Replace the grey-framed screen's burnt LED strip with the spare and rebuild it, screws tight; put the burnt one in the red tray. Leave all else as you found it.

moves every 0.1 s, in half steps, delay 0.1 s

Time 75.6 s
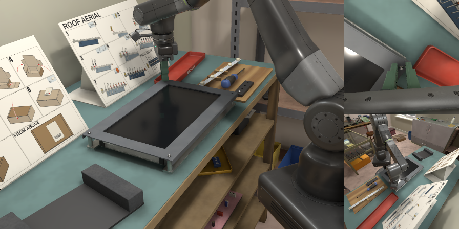C528 R490623550500600500494500600015e536521483

R502498499500592500500
R502498499500566500485
R504498498500536500500
hold
R502498499
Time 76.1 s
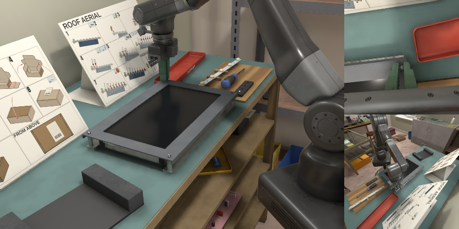C528 R490623550500600500554500584008e536521483

hold
hold
R502498499500452500500
R502498499500402500500
R502498499500386500500
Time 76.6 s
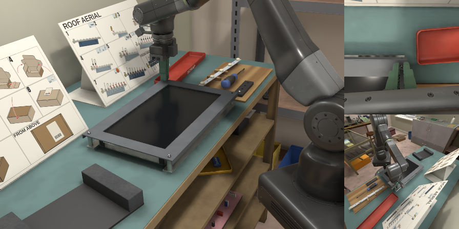C528 R490623550500600500532500595007e536521483

R502498499500384500500
R502498499500384500500
R502498499500384500500
R502498499501384502500
R502498499501384502500
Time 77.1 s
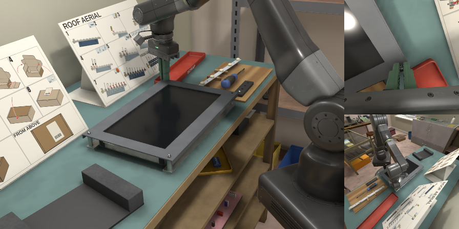C528 R490623550500600500431500572007e536521483

R503498501500384500500
R503498501500384500500
R501498502500384500500
R500498500500384500500
R500498500503384501500
